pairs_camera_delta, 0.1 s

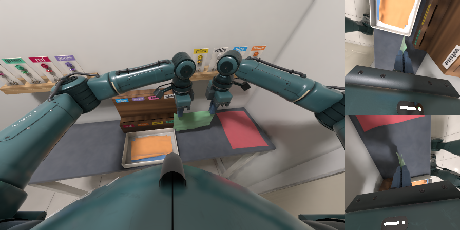R 176 -20 511, 0 68 74, 12 73 -67, 3. L 31 -7 495, 0 66 75, -15 -74 65, 2. Base. Head 0 48. Camera 544, 0 -67 -74

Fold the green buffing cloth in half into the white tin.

R: position x=-26 y=+3 z=-2 rotation rx=+0.0 ry=-0.1 rz=+0.0 grip=-3 | L: position x=-26 y=+2 z=-2 rotation rx=-0.2 ry=-0.1 rz=+0.1 grip=-2 | base forward=+0 left=+0 turn_left=+0.0 | head pan=-0.1 tilt=-0.1
